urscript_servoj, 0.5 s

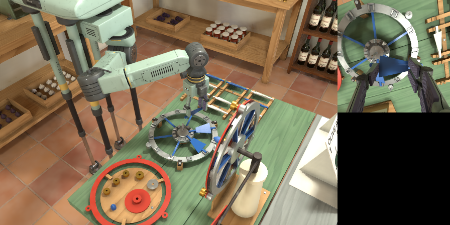R joints 68 103 -74 113 -72 99 -112, 652 -67 150, 1 1 -100, 35 94 1, 61. Torso joints 619. Base. Camera 1052 -776 907, -44 58 -69, 82 56 -5
servoj([1.1818, 1.7974, -1.2946, 1.9639, -1.2525, 1.7220, -1.9485])
rq_move(125)
set_torso([0.619])
set_base([0.000, 0.000, 0.0000])

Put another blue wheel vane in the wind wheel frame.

servoj([1.3939, 1.7346, -1.3342, 1.8838, -1.3430, 1.7420, -2.8003])
rq_move(141)
